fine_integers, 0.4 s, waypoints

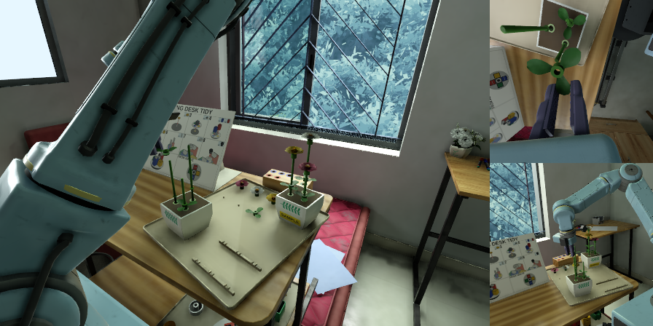R 416 222 1020, 5 -17 -98, -96 -29 1, 17. Camera 42 -266 1232, 79 47 -40, 52 -86 0
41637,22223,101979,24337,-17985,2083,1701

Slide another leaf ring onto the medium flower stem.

42210,21548,95946,24017,-18375,2053,1500
